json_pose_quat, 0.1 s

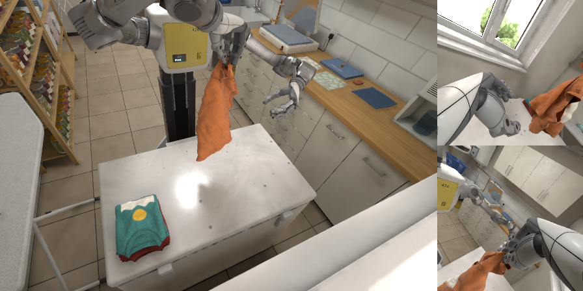R 624 -46 562, -10 24 -97, -36 90 26, 0, tips 17 39 135, 25 54 136, 7 54 137, -11 51 131. L 619 178 332, -15 -89 -42, -99 17 0, 53, tips 13 -16 134, 25 -85 135, 7 -85 136, -11 -85 131. Base. Camera 1123 -327 829, -58 33 -74, 41 91 9
{"right": {"position": [0.624, -0.046, 0.562], "rotation": [0.025, 0.190, -0.973, -0.128], "gripper": 0.000, "thumb": [0.017, 0.039, 0.135], "index": [0.025, 0.054, 0.136], "middle": [0.007, 0.054, 0.137], "ring": [-0.011, 0.051, 0.131]}, "left": {"position": [0.619, 0.178, 0.332], "rotation": [0.411, 0.545, -0.644, 0.345], "gripper": 0.053, "thumb": [0.013, -0.016, 0.134], "index": [0.025, -0.085, 0.135], "middle": [0.007, -0.085, 0.136], "ring": [-0.011, -0.085, 0.131]}, "base": [0.000, 0.000, 0.000]}

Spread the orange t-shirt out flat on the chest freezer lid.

{"right": {"position": [0.625, -0.046, 0.562], "thumb": [0.024, 0.086, 0.108], "index": [0.018, 0.028, 0.121], "middle": [0.005, 0.037, 0.127]}}
